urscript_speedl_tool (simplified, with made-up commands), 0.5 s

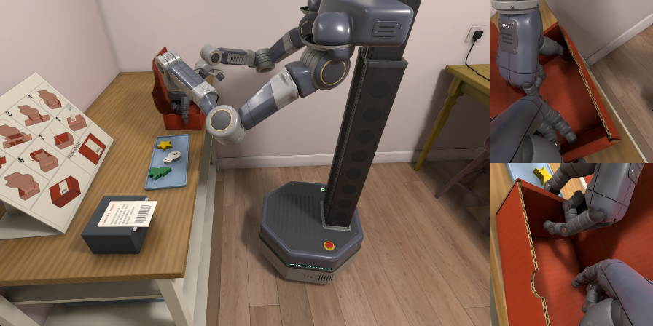R -242 534 1035, -13 98 12, -75 -2 -66, 65, tips 19 -10 123, 16 96 126, 6 44 75, -10 40 66, -21 39 60. L -233 507 899, 3 96 -27, 12 -27 -96, 10, tips 15 -29 123, 15 -65 125, 6 -44 70, -10 -41 62, -22 -40 57. Base. Camera 1310, -1 63 78, 100 2 0

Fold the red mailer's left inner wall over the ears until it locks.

right: speedl(in_tool([0.000, -0.001, 0.000, 0.00, 0.00, 0.00]), a=5)
right: rq_move(82)
right: set_thumb([-0.005, -0.007, -0.001])
right: set_index([-0.002, -0.001, -0.002])
right: set_middle([0.000, 0.000, 0.000])
right: set_ring([0.000, 0.000, 0.000])
right: set_little([0.000, 0.000, 0.000])
left: speedl(in_tool([0.001, 0.000, 0.000, 0.00, 0.00, 0.00]), a=5)
left: rq_move(255)
left: set_thumb([0.001, -0.011, -0.002])
left: set_index([0.000, 0.008, -0.002])
left: set_middle([0.000, 0.000, -0.003])
left: set_ring([0.000, 0.001, -0.002])
left: set_little([0.001, 0.000, -0.002])
set_base([0.000, 0.000, 0.000])
